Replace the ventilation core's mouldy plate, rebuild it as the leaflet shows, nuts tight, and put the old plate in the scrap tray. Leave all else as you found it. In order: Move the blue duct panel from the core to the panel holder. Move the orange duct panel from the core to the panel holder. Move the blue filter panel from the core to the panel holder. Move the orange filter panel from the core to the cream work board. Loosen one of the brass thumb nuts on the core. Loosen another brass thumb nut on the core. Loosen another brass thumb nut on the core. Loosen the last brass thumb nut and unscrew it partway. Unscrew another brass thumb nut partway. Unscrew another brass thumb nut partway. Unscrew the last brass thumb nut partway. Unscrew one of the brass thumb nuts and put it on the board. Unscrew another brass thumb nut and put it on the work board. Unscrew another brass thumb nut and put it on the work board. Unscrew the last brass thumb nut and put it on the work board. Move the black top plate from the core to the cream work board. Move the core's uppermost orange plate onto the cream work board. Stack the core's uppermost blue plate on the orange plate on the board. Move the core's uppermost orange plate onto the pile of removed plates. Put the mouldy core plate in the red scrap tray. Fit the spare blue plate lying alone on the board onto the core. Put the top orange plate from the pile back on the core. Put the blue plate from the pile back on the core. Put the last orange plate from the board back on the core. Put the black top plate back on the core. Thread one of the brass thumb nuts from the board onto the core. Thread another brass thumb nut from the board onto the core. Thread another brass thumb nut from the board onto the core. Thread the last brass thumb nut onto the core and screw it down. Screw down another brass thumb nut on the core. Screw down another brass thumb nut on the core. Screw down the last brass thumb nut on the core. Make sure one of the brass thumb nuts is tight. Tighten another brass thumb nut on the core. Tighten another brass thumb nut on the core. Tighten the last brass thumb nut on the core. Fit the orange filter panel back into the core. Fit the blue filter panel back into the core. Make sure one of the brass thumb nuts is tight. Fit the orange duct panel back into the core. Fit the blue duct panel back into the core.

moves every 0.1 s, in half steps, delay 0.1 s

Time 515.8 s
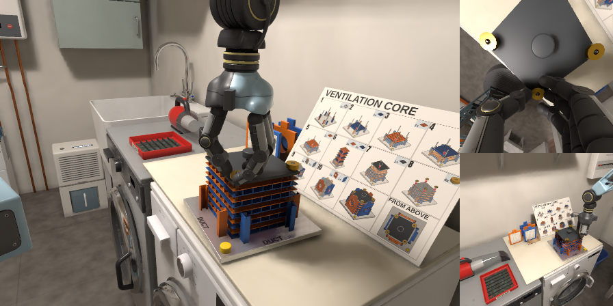C521 R509556376499600500591501459021t500480675i530513676m500524679r470513676e444403331

R503502499498592499500
R503502499498590499500e496498514
R503500499500588500500
R503500499500588500500
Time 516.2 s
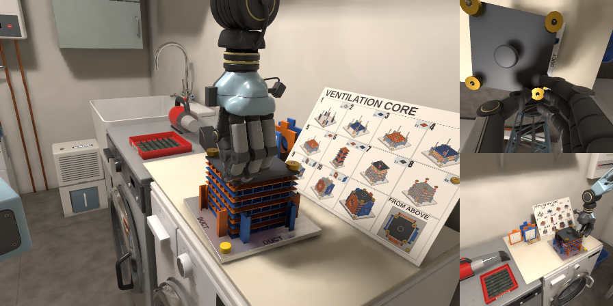C521 R510556376500600500546500411021t500480675i530513676m500524679r470513676e443402335

R503502499498590499500
R501502498499590502500
R498502499499588502500i500499500m500486495r500499500
R499504497500588500500
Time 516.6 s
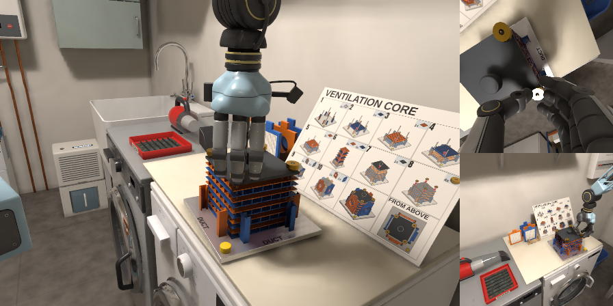C521 R511556376500600500481500402019t500481675i530513676m500524679r470513676e441402338

R499504497498588499500t500505499i500501500m500488496r500501500e497500510
R499504497499566502500t500500501i500503501m500490497r500503501
R500506500499530502500
Ri500503501m500492498
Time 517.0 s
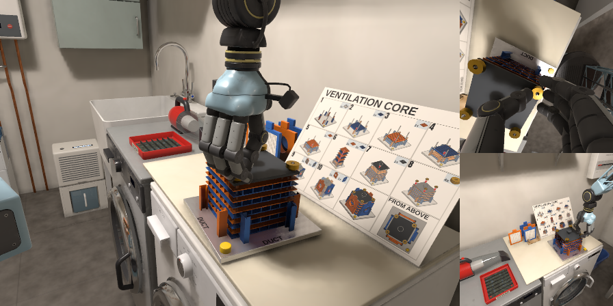C521 R511556376500600500429500429018t500481675i530514676m500523678r470513676e440402340

R497506501
hold
R497500501t500501500i500499500m500496499
R497492501t500500499i500499500m500501500
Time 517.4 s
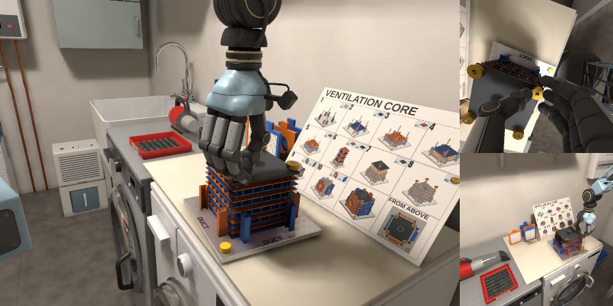C521 R511556375500600500427500432019t500481675i530516677m500523678r470515677e440402341

R499478502t500499500i500500499
R499464502i500501500m500502500r500501500
R499464502500482500500t500495501i500506501m500504500r500507501
R499476502500454500500t500491501i500510502m500507500r500511501
